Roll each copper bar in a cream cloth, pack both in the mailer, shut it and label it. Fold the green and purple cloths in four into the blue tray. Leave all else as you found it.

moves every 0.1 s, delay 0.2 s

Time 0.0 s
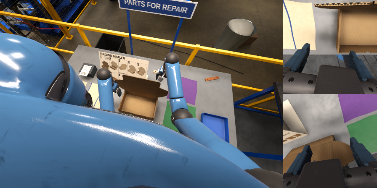C567 R541678354500600500591500459094e549633276 L449685334500600500591500459094e458648258

hold
L502500498500502500500
L506500495500505500495
L511501491500509500500
L516502487500514500491
L519502484500516500500
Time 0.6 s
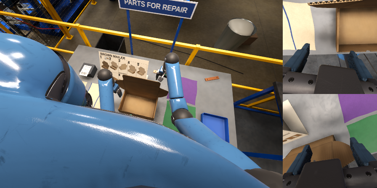C567 R541678354500600500591500459094e549633276 L451685332500600500589500454094e458648256

L520502484500517500488
L519502485500517500500
L519502485500517499496
L519503484500517499500
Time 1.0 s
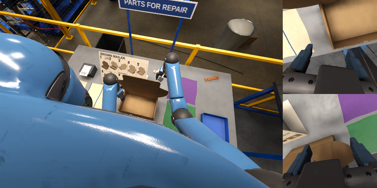C567 R541678354500600500591500459094e549633276 L460686326499600500574500433081e455647249

L519503484500516500497
L519502484500516500500
L519502485500517499496
L519502485500517499500
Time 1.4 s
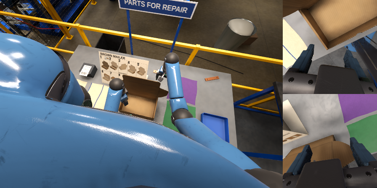C567 R541678354500600500591500459094e549633276 L468687319499600500555501417074e450645243

L520502485500516500496
L520503484499516500500
L519503484499517499497
L517502486500515499500
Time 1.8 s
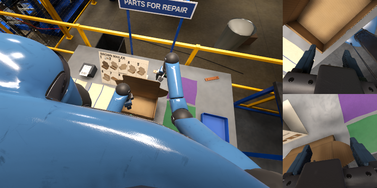C567 R541678354500600500591500459094e549633276 L477688312499600501532501405066e443644241

L516501487500513499500
L513501490500511500500
L509501493500508500500
L505501496
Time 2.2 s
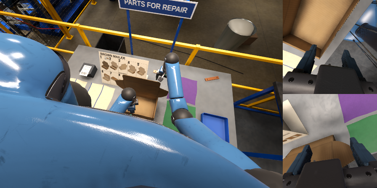C567 R541678354500600500591500459094e549633276 L484689306500600500510500400063e437643243

L501500498499501500503
hold
hold
hold
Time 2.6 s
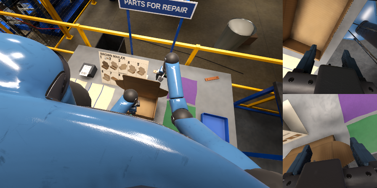C567 R541678354500600500591500459094e549633276 L486689305500600500504500400063e435643245

L500500500500500499503
L500500500500500499496
L500500500500500500500
hold
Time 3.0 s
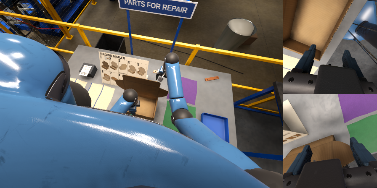C567 R541678354500600500591500459094e549633276 L486689305500600500505500400066e435643244

hold
hold
B501497499
B504491495
B509481491
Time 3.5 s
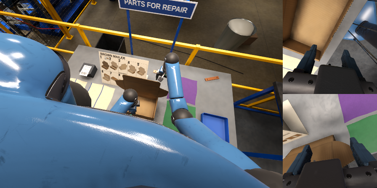C567 R541678354500600500591500459094e549633276 L486689305500600500504500400062e435643244

B513472487
B517463483
B520456478
B522450476
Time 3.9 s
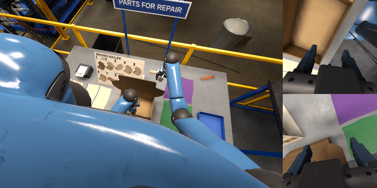C567 R542677354501600500591499459094e552633276 L487689305501600500504500400062e438643244

B524446474
B525442472
B526440470
B526439470
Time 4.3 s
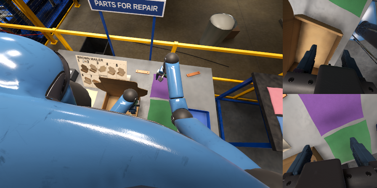C567 R541678354500600500591500459094e549633276 L486689305500600500504500400062e435643244

B526440471
B525443473
B524447474
B521452476
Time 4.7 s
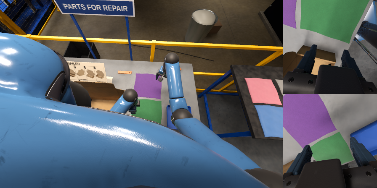C567 R541678354500600500591500459094e549633276 L486689305500600500504500400062e435643244

B518459480
B515467484
B512475488
B507484492
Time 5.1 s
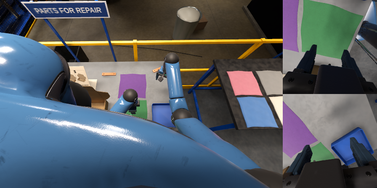C567 R541678354500600500591500459094e548633276 L485689305500600500504500400062e434643244

R497499500 B503493496
hold
hold
hold
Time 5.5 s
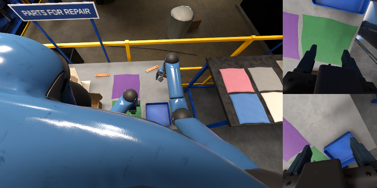C567 R541678354500600500591501459094e548633276 L485689305500600500504500400062e433643244

hold
hold
hold
R500503500e500503500 L500503500e500503500
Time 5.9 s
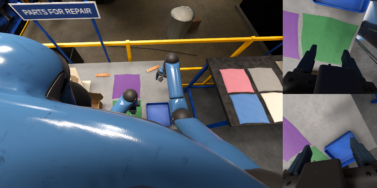C567 R542677354500600500591500459094e550633276 L487689305500600500504500400062e436643244

R499509500e500510500 L499510500e500510500
R498516500e500517500 L498517500e500517500
R499522500e500521499 L499522500e500520500
R500526500e500521499 L501525500e499520500
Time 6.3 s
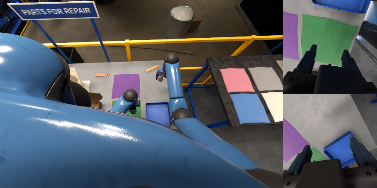C567 R541678354500600500591500459094e549633276 L486690305500600500505500400062e435643244

R501523500e500520499 L501522500e499520500
R501520500e500520500 L501520500e500520500
R500519500e500520500 L500520499e500520500
R500519500e500520500 L500519500e500520500
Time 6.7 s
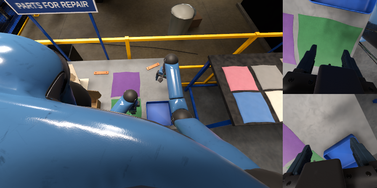C567 R541679354500600500591500459094e549633276 L486691305500600500504500400062e435643244

R500519500e500520500 L499519500e500520500
R500520500e500521500 L500520500e500520500
R500519500e500521500 L500519500e500520500
R500518499e500520500 L500517500e500520500
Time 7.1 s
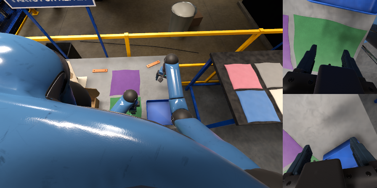C567 R541679354500600500591500459094e549633276 L486691305500600500504500400062e435643244

R500513500e500519501 L500514500e501520501
R500507500e500512501 L500507500e501513501
hold
hold
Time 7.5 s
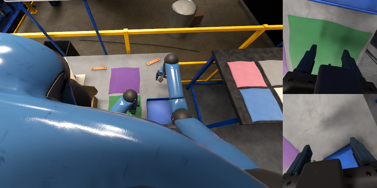C567 R541678354500600500591500459094e549633276 L486690305500600500504500400062e435643244

hold
hold
L498500508
L494499517
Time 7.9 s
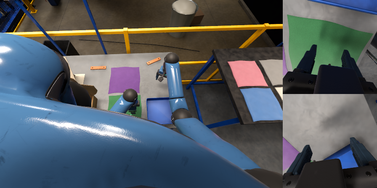C567 R541678354500600500591500459094e549633276 L486689305500600500504500400062e435643244

L490498528
L488498537
L485498540
L484497540
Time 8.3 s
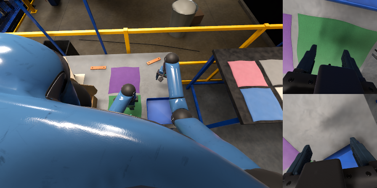C567 R541678354500600500591500459094e549633276 L483689314501600500505500400062e441645246

L482498539
L481498539
L481498538
L480498537
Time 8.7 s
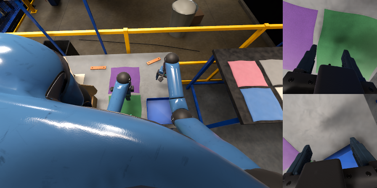C567 R541678354500600500591500459094e549633276 L475688332501600499504499400062e452648256

L480499536
L479499536
L478499535
L478499534
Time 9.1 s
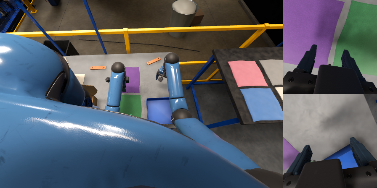C567 R541678354500600500591500459094e549633276 L466687348501600499504499400062e456649270

L477500534
L476500534
L474500533
L472500533
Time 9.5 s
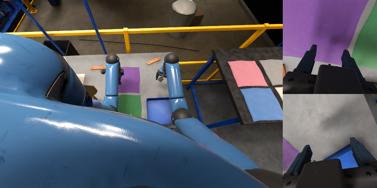C567 R541678354500600500591500459094e549633276 L456687364501600499504499400062e456648284

L471500532
L470501531
L469501529
L469501527
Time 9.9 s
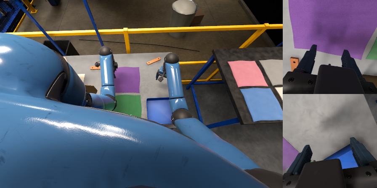C567 R541678354500600500591500459094e549633276 L444688378501600499504499400062e453644299

L469501526
L468502524
L467503523
L466506521
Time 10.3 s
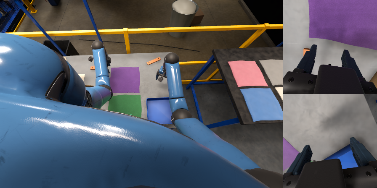C567 R541678354500600500591500459094e549633276 L430689390501600499504499400062e447639311

L464508520
L464510518
L467510515
L471509512
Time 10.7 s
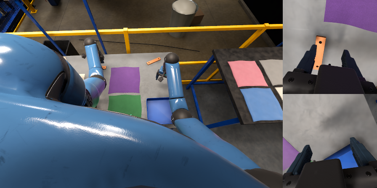C567 R541678354500600500591500459094e549633276 L414692399501600499504499400062e440630323

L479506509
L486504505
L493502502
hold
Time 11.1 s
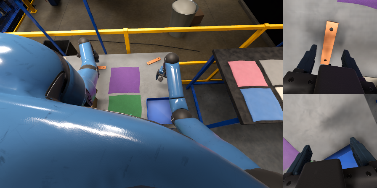C567 R541678354500600500591500459094e549633276 L403696404501600499504499400062e432620331

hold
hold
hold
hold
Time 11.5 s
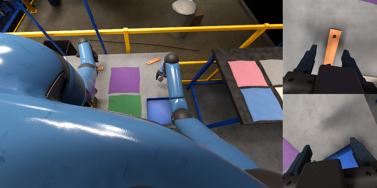C567 R541678354500600500591500459094e549633276 L402696405500600500504500400062e431618333

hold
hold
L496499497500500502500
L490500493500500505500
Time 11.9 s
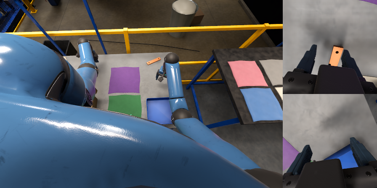C567 R541678354500600500591500459094e549633276 L402696405500600500504500400062e431619333

L484502489500500508500
L480504487500501510500
L480506490500501511500
L481507493500501510500
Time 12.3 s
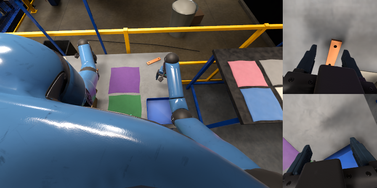C567 R541678354500600500591500459094e549633276 L396696401491600500504500400062e431622329

L485511496500501507500
L488514498500500503500
L492512500
L495508500
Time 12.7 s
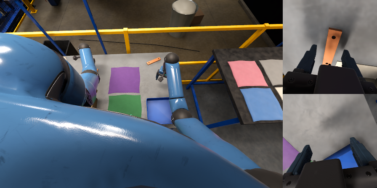C567 R541678354500600500591500459094e549633276 L389701398479598500503500400062e432625327

L497504500
hold
hold
hold
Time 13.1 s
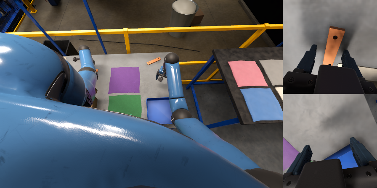C567 R541678354500600500591500459094e549633276 L387704398479598500503500400062e430622329

hold
L499500499
L497500498
L496501498500500501500
L497501499
L498501499
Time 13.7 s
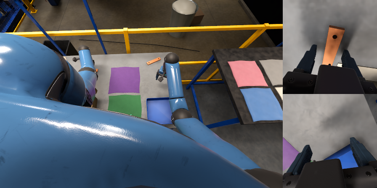C567 R541678354500600500591500459094e549633276 L386704398479598500503501400062e430622329

L498501499
L498501499
L498501500499500501500
L499501500
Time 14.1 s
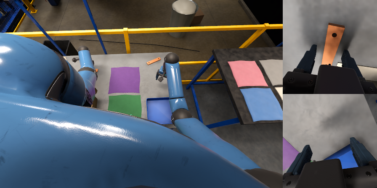C567 R541678354500600500591500459094e549633276 L385705398478598500503501400062e429622329

L500501500
L501502500
L500503500
L500502500
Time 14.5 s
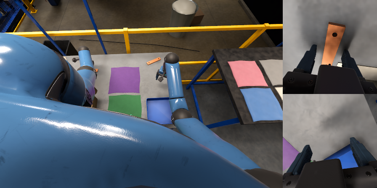C567 R541678354500600500591500459094e549633276 L384706398477597499503500400062e429620330

L500500500
hold
hold
L500500499
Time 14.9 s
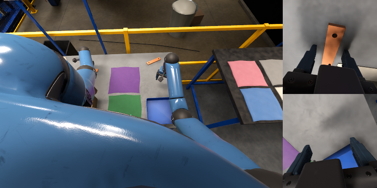C567 R541678355500600500591500459094e549633276 L384706398477597499503500400062e428620331

hold
hold
L500499499500500500478
L500499499500500500460
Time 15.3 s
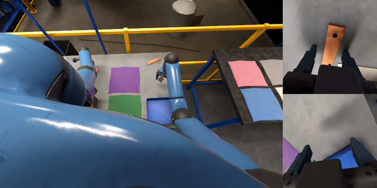C567 R541678354500600500591500459094e549633276 L384706398477597499503500400062e429620330

L499499500500500500460
L500499500500500500460
L500499500
L500499500500501500460
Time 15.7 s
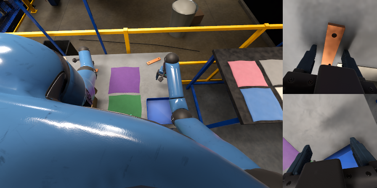C567 R541678354500600500591500459094e549633276 L384706397477597499503500400062e429621330

L500499500500500500465
hold
hold
hold
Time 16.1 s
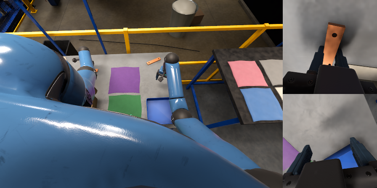C567 R541678354500600500591500459094e549633276 L384706397477597499503500400030e429621330

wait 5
L500498500
hold
hold
R500500500500497500500 L500494500
R500500501500493500500 L501490500
R499500502500488500500 L502485500
R499500503500485500500 L503481499
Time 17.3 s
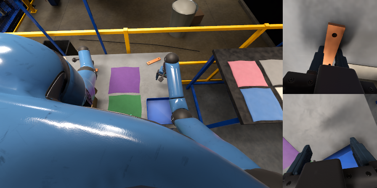C567 R541678354500600500592500462094e549633276 L384705397477597499503500400029e429621329

R499500504500483500500 L504481499
R499500504500483500497 L505484500
R500501504500483500500 L511488500
R500501504500483500494 L518490500
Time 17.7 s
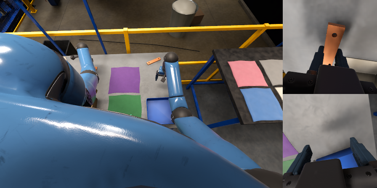C567 R541678356500600500599500484094e549632277 L386698397477597499503500400029e431625326

R500502503500484500500 L527491499
R500502504500484500491 L534491499
R500502504500483500500 L539492497
R499502504500483501497 L542493497
